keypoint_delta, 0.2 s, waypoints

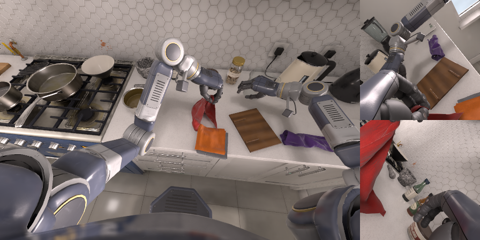R 305 481 457, -34 84 43, -79 -50 35, 35, tips 15 22 124, 24 72 125, 6 72 125, -10 41 66, -21 39 59. L 117 396 343, 17 99 0, -98 17 -2, 0, tips 18 -48 121, 24 -56 126, 6 -49 123, -10 -43 56, -22 -42 51. Base. Head 6 57. Camera 1050, 0 84 54, 100 0 0

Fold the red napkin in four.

R500500500500500499500500499t500500500i500500500m500500500r500500500l500500500 L500500500t499489495i498511495m500504498r500500500l501501501 B500500500
